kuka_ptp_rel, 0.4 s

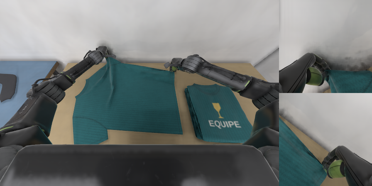R joints 68 53 -78 108 34 -64 65, 562 -220 91, 18 -1 -98, 98 0 18, 0, tips 15 50 120, 19 59 126, 3 57 126, -12 51 122, -28 53 109. L joints 62 32 -66 63 15 -36 58, 744 258 73, 46 4 -89, -88 -6 -47, 0, tips 13 -49 121, 24 -54 125, 4 -57 126, -12 -50 122, -27 -53 110. Torso joints 392. Base. Head 0 57. Camera 93 0 547, 54 0 -84, 0 -100 0

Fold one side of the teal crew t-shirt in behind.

L: PTP_REL {A1 0.72, A2 0.43, A3 0.13, A4 1.07, A5 1.13, A6 -1.10, A7 -0.87}
